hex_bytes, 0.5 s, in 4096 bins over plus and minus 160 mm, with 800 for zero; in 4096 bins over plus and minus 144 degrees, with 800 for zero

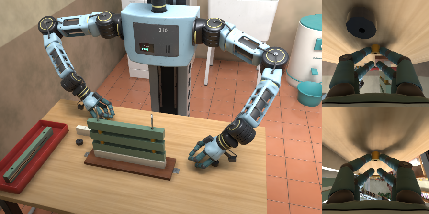R -264 810 1026, 64 74 -17, 26 0 97, 14, tips 18 -15 131, 19 16 131, -19 11 129, -19 -10 129. L 97 810 757, -65 74 17, -26 -1 -97, 14, tips 19 15 131, 19 -15 131, -19 -10 129, -19 10 129. Base. Camera 839, -2 60 80, 100 4 0

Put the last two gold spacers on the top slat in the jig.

4575EA51E8017FB801FFF8008117FC8008008008008008008008127FE39D873502800800800FF8800800800800800800800800800800800800800800800
